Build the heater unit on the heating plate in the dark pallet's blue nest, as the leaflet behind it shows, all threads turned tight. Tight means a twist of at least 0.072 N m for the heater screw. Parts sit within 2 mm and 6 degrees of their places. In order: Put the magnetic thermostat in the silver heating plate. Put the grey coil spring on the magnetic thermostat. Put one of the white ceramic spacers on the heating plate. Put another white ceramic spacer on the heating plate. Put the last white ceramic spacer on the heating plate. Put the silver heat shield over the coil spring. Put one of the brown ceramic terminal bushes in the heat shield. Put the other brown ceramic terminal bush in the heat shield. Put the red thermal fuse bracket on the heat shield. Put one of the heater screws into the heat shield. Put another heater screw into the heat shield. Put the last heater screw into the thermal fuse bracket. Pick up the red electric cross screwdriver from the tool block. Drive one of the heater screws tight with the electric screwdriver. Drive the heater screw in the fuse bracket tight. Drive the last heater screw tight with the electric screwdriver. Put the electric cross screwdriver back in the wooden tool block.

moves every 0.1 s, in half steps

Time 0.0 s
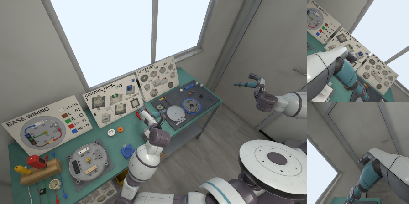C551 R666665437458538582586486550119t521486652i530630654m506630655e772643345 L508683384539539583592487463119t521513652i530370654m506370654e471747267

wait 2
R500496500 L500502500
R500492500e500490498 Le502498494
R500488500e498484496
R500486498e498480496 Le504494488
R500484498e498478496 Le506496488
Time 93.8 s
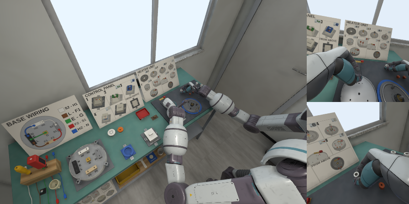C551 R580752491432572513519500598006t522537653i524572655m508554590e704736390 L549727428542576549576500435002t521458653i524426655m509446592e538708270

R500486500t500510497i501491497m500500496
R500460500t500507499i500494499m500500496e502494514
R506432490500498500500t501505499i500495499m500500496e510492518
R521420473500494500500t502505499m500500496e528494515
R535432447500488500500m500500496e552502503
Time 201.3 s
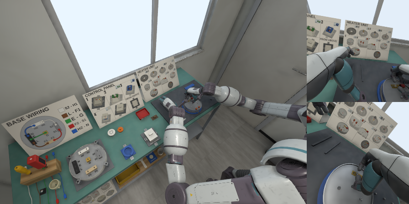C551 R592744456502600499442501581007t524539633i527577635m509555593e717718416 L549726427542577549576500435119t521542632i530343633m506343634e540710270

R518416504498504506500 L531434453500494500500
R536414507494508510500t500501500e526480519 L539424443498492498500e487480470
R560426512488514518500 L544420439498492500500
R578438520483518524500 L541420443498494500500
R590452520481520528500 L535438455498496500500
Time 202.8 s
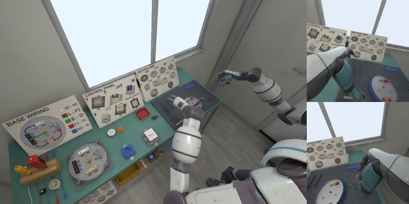C551 R643701467439578488482500598006t524540633i527577635m509555593e768718397 L562700409538576552581499442119t521542632i530343633m506343634e536704261

R508498504
hold
hold
hold
Lt500497502i500504504m500501501
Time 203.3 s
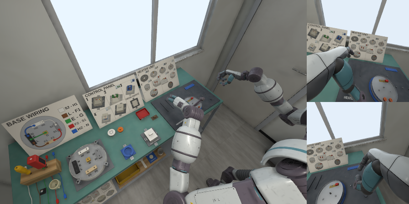C551 R644700468437577488482501598006t524540633i527577635m509555593e769717397 L561701409538576552581499442119t521542632i530343633m506343634e536705261

Lt501490509i500511511m500507507
Lt501482515i500523518m500517515
Lt500477516m500521516
Lt500482510m500513510
Li500508504m500512507
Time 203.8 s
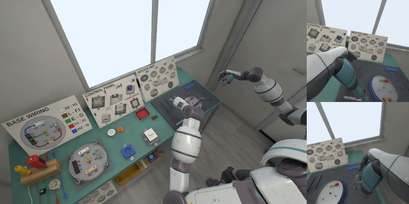C551 R644700468437577488482501598006t524540633i527577635m509555593e769717397 L561701409538576552581499442119t522518650i530365651m506363651e536705261

Lt500496501
Lm500505502
hold
hold
hold
hold
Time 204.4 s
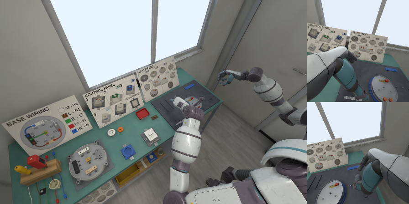C551 R644700468437577488482501598006t524540633i527577635m509555593e769717397 L561701409538576552581499442119t522514651i530370653m506369655e536705261

L496500500
L488498502500500502500
L472496505498498506500
L452492511498498512500e496496512
L432490512496498516500e498498514
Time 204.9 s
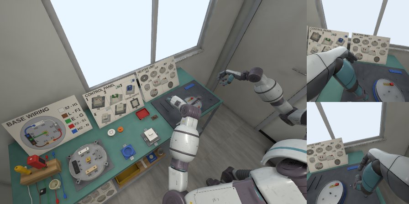C551 R644700468437577488482501598006t524540633i527577635m509555593e769717397 L556700410534579551582502442119t522514651i530370653m506369655e535703262

L414486514494498518500e496498518
L394480513491498522500e493492522
L378478509489498524500e491492524
L364472505489498526500e491492526
L354470496485498526500e491492530
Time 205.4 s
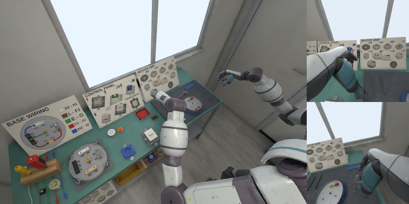C551 R644701468438577488482501598006t524540633i527577635m509555593e769717397 L523695412517588544581513442119t522514651i530370653m506369655e533702267

L346466488483498526500e491488532
L338462480481498526500e489484534
L337466470481500524500e489484534
L339466458479502519500e489484536
L343466448478504517500e489482536
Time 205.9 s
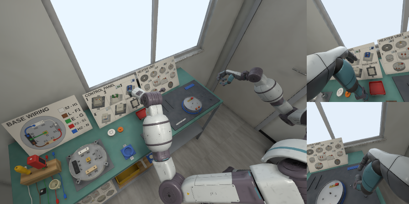C551 R644700468437577488482501598006t524540633i527577635m509555593e769717397 L481686404500596528577518438119t522514651i530370653m506369655e530698276

L351472440478506513500e489480538
L362478436478508511500e489480536
L374484433480510509500e489478536
L386490431480514505500e489478534
L400498431482516504500e491476532
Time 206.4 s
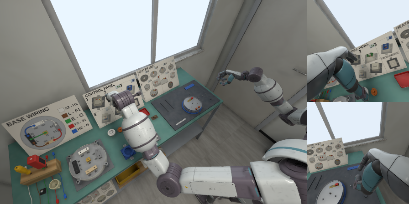C551 R644700468437577488482501598006t524540633i527577635m509555593e769717397 L448682386496599511569510428119t522514651i530370653m506369654e527692285

L414506436484518502500e491478532
L427508442486520500500e493478530
L439514448488520498500e491480526
L451514457492520498500e493480524
L463516463494520498500e495482522
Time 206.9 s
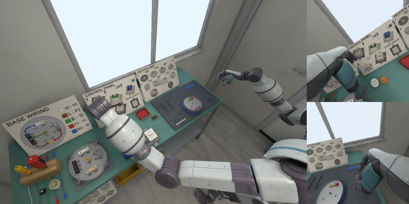C551 R644700468437577488482501598006t524540633i527577635m509555593e769718397 L432685373499600502554502416119t522514651i530370653m506369654e525686293

L471516469496520498500e498484518
L477516475496518498500e496486516
L482514482498514500500e498490512
L488510488498510500500e500492510
R500498500 L494506492498508500500e500492506
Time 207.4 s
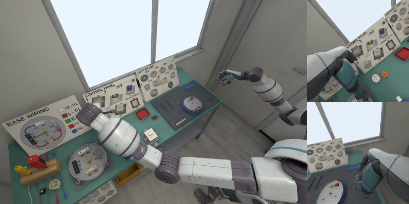C551 R644700468437577488482501598006t524540633i527577635m509555593e769717397 L427688367500600500543500410119t522514651i530370653m506369654e524683296

L498508496e500498504
L498502498500502500500
hold
hold
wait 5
B500501500
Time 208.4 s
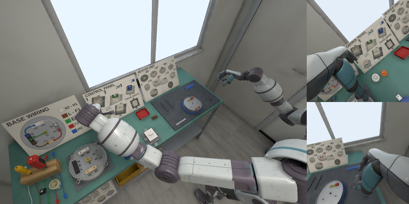C551 R644700468437577488482501598006t524540633i527577635m509555593e769717397 L427689367500600500541500409119t522514651i530370653m506369654e524682297

B500504500
B500508500
B500512500
B500515500
B501518500
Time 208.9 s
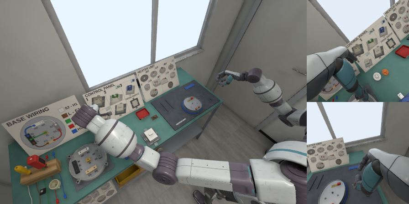C551 R640700465437577488482501598006t524540633i527577635m509555593e766717394 L423689364500600500541500409119t522514651i530370653m506369654e520682294

B501521500
B500524500
L500502500 B500527500
B500530500
B501532500
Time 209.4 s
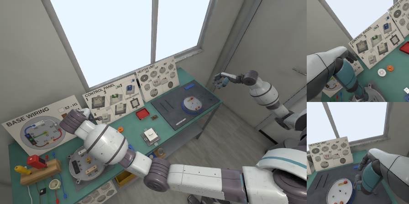C551 R630700458437577488482501598006t524540633i527577635m509555593e755717387 L413689357500600500541500409119t522514651i530370653m506369654e510682287

B501534500
B501536500
B500538500
B500539500
B501540500
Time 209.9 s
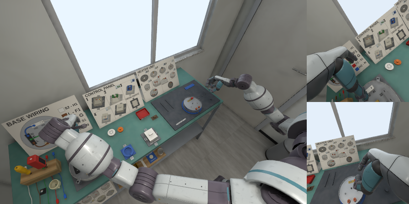C551 R614701447437577488482501598006t524540633i527577635m509555593e740717376 L397689347500600500541500409119t522514651i530370653m506369654e495682277

B501541500
B501541500
B501541500
B501541500
B500541500
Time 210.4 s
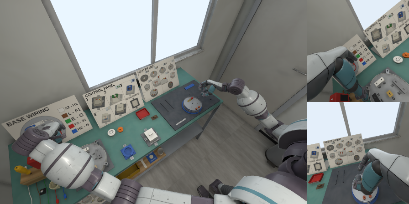C551 R597700436437577488482501598006t524540633i527577635m509555593e722717365 L380689335500600500541500409119t522514651i530370653m506369654e477682265

B500541500
B501540500
B501538500
B501536500
B500534500
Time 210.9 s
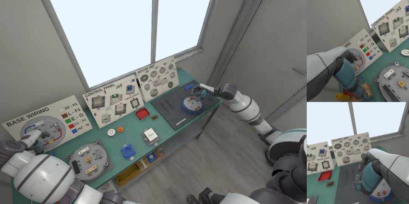C551 R581700425438577488482501598006t524540633i527577635m509555593e705717353 L364689324501600500541500409119t522514651i530370653m506369654e460682253

B500533500
B500530500
B501528500
B501525500
B501522500
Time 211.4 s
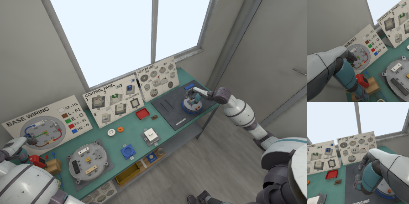C551 R567700415438577488482501598006t524540633i527577635m509555593e693717345 L350689314500600500541500409119t522514651i530370653m506369654e448682245

B500518500
B500515500
B500512500
B500509500
B500505500
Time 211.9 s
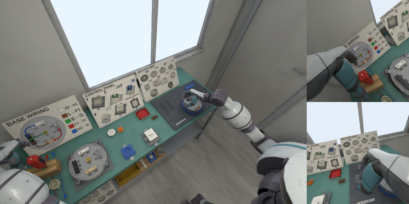C551 R561700411437577488482501598006t524540633i527577635m509555593e687717340 L344689310500600500541500409119t522514651i530370653m506369654e442682241

hold
hold
hold
hold
hold
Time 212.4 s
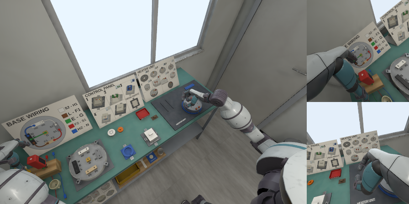C551 R562700411437577488482501598006t524540633i527577635m509555593e686717340 L344689310500600500541500409119t522514651i530370653m506369654e441682240

hold
hold
hold
hold
hold
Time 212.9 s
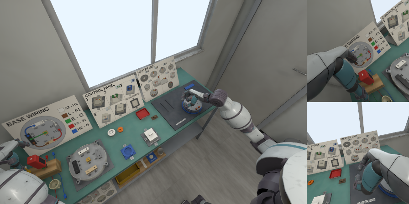C551 R561700411437577488482501598006t524540633i527577635m509555593e686717340 L344689310500600500541500409119t522514651i530370653m506369654e441682240

hold
hold
hold
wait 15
L496522506t500492502i500505501m500502500
L492546512t500488502i500509501m500506500
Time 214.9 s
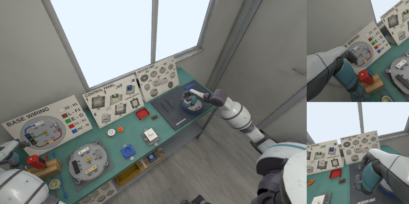C551 R561700411437577488482501598006t524540633i527577635m509555593e686717340 L344692311501600500541500409117t522510652i530374654m506371654e442683240

L494566512t500486501i500511501m500509500
L496568508t499488500i500510500m500510500
L498570502t499489500i500510500m500510500
L500568498t500494500i500510500m500510500
L502562498t500494500i500505500m500511500
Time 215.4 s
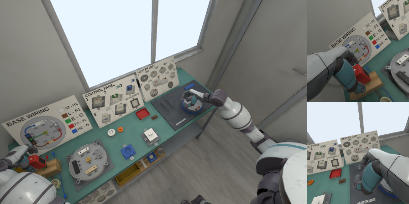C551 R561700411437577488482501598006t524540633i527577635m509555593e686717340 L343709312501600500541499409083t521492653i530391655m506387654e445689240

L502552500t500497500i500505500m500505500
L500532500m500505500
Lt500498500i500502500m500501500
Lt500494500i500503500m500502500
Lt500500501i500501500m500502500
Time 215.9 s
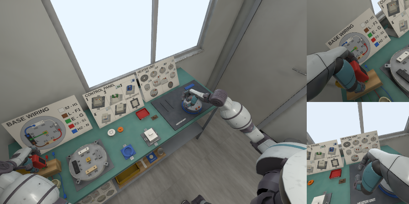C551 R561700411437577488482501598006t524540633i527577635m509555593e686717340 L343715312500600500541500409073t521487653i530395655m506392654e446691239

Lt500499500i500501500
Lt500498500i500504500m500504500
Lt500493500i500507500m500507500
Lt500490500i500510500m500510500
Lt500490500i500511500m500511500
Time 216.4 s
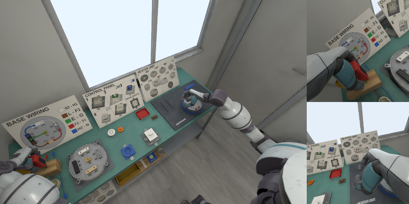C551 R561700411437577488482501598006t524540633i527577635m509555593e686717340 L343715312500600500541500409056t521480654i530404655m506402655e446691239

Lt500491500i500511500m500511500
Lt500491500i500511500m500511500
Lt500490500i500505500m500511500
Lt500499500m500505500
Lt500496499i500505499m500501499
Lt501485496i500511497m500504498
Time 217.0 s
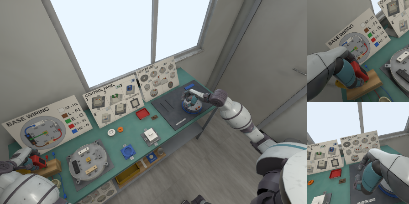C551 R561700411437577488482501598006t524540633i527577635m509555593e686717340 L343715312500600500541500409039t521473654i530414655m506414655e446691239

Lt502474493i500516496m500507497
L500498502t502472492i500518495m500508497
L500482502t502472492i500519495m500510497
L500462500
L500446500
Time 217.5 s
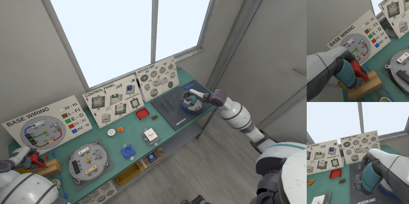C551 R561700411437577488482501598006t524540633i527577635m509555593e686717340 L343710312500600500541500409036t521471653i530415655m506414654e445690239

L502444500
L502446500
L500446498
L498442500
L500438498
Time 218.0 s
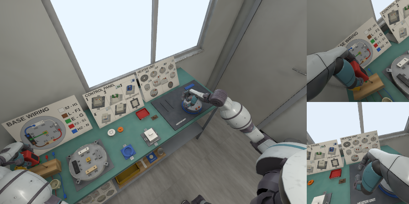C551 R561700411437577488482501598006t524540633i527577635m509555593e686717340 L343696312500600500541500409036t521471653i530415655m506414654e443685240

L504424490
L511418476
L523438451
L532470429e507532458
L530492429
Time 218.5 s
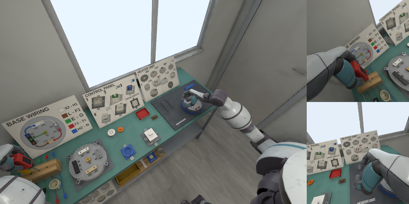C551 R561701411437577488482501598006t524540633i527577635m509555593e686717340 L348683301500600500541500409036t521471653i530415655m506414654e441684235

L523498447
L513498474
L504500492t504473493
hold
L500498500
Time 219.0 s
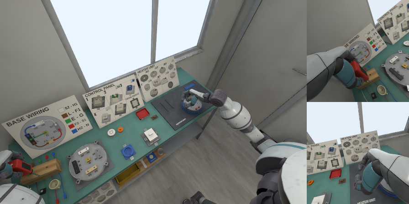C551 R561700411437577488482501598006t524540633i527577635m509555593e686718340 L350683297500600500541500409036t522471653i530415655m506415654e442688231

hold
B500497500
B500491500
B500483500
B500477500
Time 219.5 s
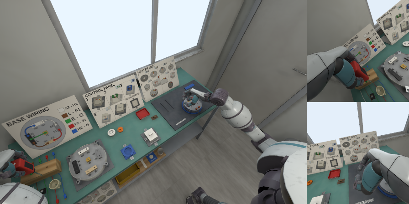C551 R564700413438577488482501598006t524540633i527577635m509555593e689718342 L353683298501600500541500409036t522471653i530415655m506415654e445687233

B499471500
B499467500
B499465500
B500464500
B500464500
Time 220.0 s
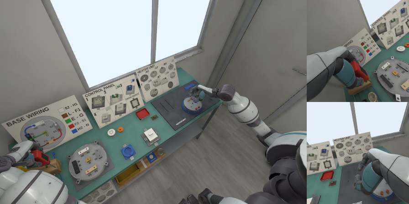C551 R579700423437577488482501598006t524540633i527577635m509555593e703718351 L368683309501600500541500409036t522471653i530415655m506415654e459688242

B500466500
B499469500
B499473500
B499478501
B500485500
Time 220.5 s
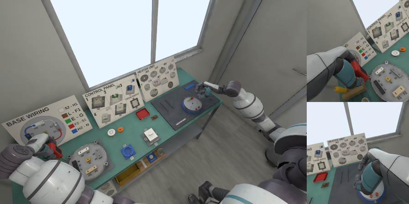C551 R591700432437577488482501598006t524540633i527577635m509555593e715718360 L380682317500600500541500409036t522471653i530415655m506415654e471688251

B500492500
hold
hold
hold
hold
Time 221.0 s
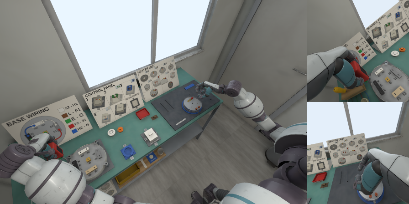C551 R591700432438577488482501598006t524540633i527577635m509555593e717718361 L380683317501600500541500409036t522471653i530415655m506415654e473688252

Lt502473493
hold
hold
hold
hold
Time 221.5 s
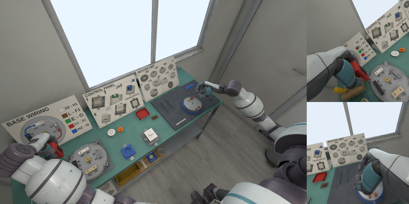C551 R592700432437577488482501598006t524540633i527577635m509555593e717718361 L381683317501600500541500409036t522471653i530415655m506415654e473688252

R522510517500502500500 L526498513
R543520535 L553496529500502500500
R567532554500504500500 L581498544500504500500
R580536566500506500500 L593494552500506500500
R586540570500506500500 L601498557
